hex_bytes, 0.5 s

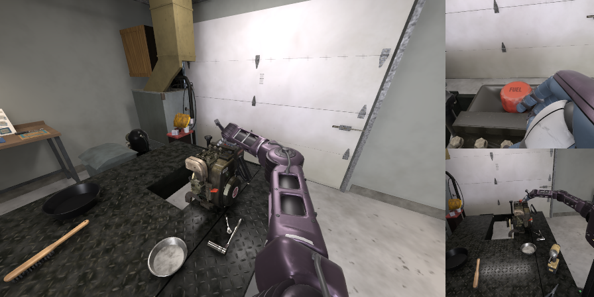R 1 329 749, -53 68 50, 69 0 72, 34, tips 12 10 106, 13 72 108, 4 41 83, -8 32 70, -17 31 57. Base. Head -58 26. Camera 686, 0 44 90, 100 0 0

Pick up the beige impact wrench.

8008008008008008000007FF7917ED82A8677ED7FA99C8597FFA438A97ADAA58C8800800800800800
